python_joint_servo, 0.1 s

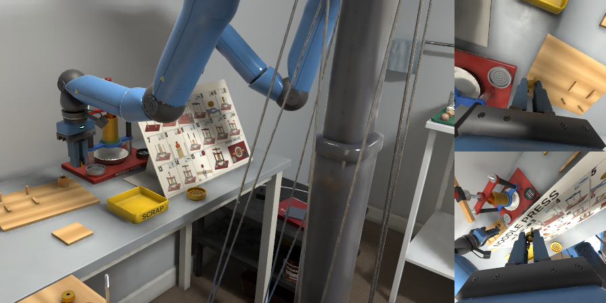R joints -30 5 128 0 -112 -118, 430 -11 282, 31 18 -93, -48 -82 -32, 16. L joints 4 19 75 0 -94 2, 552 252 88, 0 0 -100, -11 99 0, 16. Torso joints 792. Base. Camera -467 909 595, 56 -74 -37, -78 -62 6
right.servo_j([-0.531, 0.091, 2.240, -0.006, -1.961, -2.054])
right.gripper.move(0.016)
left.servo_j([0.077, 0.338, 1.303, 0.002, -1.643, 0.030])
left.gripper.move(0.016)
torso.move(0.792)
base.move(0.000, 0.000, 0.000)

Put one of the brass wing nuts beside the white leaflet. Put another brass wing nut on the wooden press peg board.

right.servo_j([-0.561, -0.022, 2.228, 0.001, -1.908, -2.037])
right.gripper.move(0.000)
left.servo_j([0.118, 0.311, 1.210, 0.002, -1.523, 0.128])
left.gripper.move(0.000)
